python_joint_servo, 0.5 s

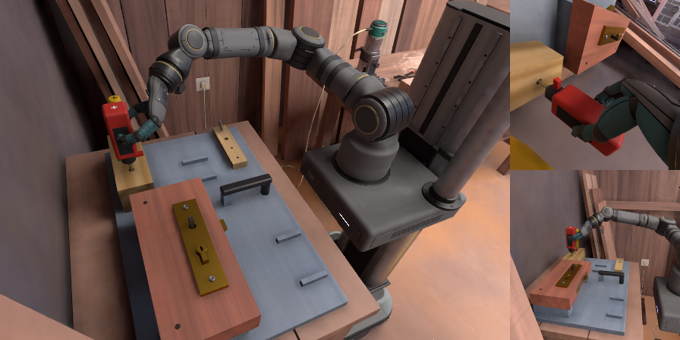R joints 80 79 100 92 -44 43 -120, 600 -108 1036, 90 -3 -43, -4 99 -16, 39, tips 19 12 105, 16 64 105, 3 63 104. Torso joints 511. Base. Camera 590 432 1420, -33 -64 -69, -92 40 7
arm.servo_j([1.399, 1.381, 1.743, 1.606, -0.765, 0.755, -2.096])
arm.gripper.move(0.039)
arm.move_thumb(0.019, 0.012, 0.105)
arm.move_index(0.016, 0.064, 0.105)
arm.move_middle(0.003, 0.063, 0.104)
torso.move(0.511)
base.move(0.000, 0.000, 0.000)

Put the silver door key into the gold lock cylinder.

arm.servo_j([1.400, 1.380, 1.744, 1.607, -0.765, 0.756, -2.096])
arm.gripper.move(0.064)
arm.move_thumb(0.014, 0.000, 0.104)
arm.move_index(0.017, 0.080, 0.105)
arm.move_middle(0.003, 0.078, 0.105)
